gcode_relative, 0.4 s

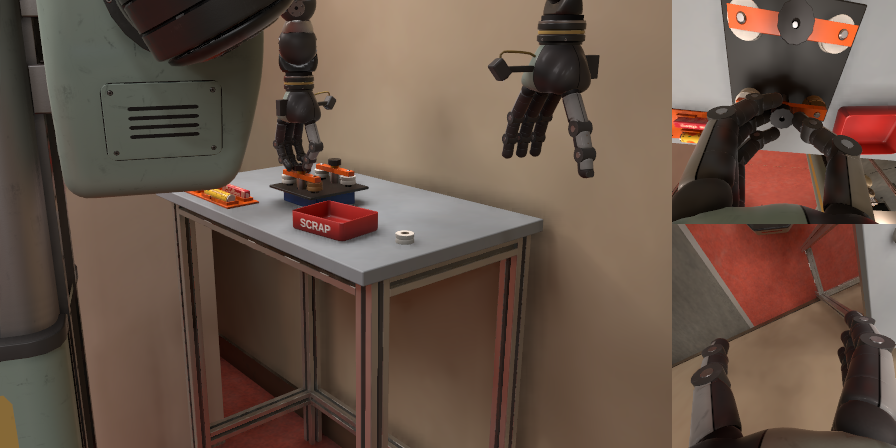R 563 61 183, 0 0 -100, 0 100 0, 126, tips 0 -75 145, 23 74 147, 0 74 147, -23 74 147. L 341 586 89, 0 -1 -100, 41 -91 1, 21, tips 0 18 143, 23 -11 143, 0 -21 146, -23 -11 143. Base. Camera 24 -720 353, 27 92 -28, 96 -29 -1

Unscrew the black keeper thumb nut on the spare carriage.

T1 G91 G1 X0.3 Y0.3 Z-0.1
T2 G91 G1 X0.2 Y0.3 Z-0.2 A0.1 B0.1 C47.0 S5.5
T2 M100 (thumb) 0.0 -5.0 -2.8
T2 M100 (index) 0.0 5.0 -1.5
T2 M100 (middle) 0.0 9.3 -4.2
T2 M100 (ring) 0.0 5.0 -1.5
M100 (base) 0.1 -0.2 0.0
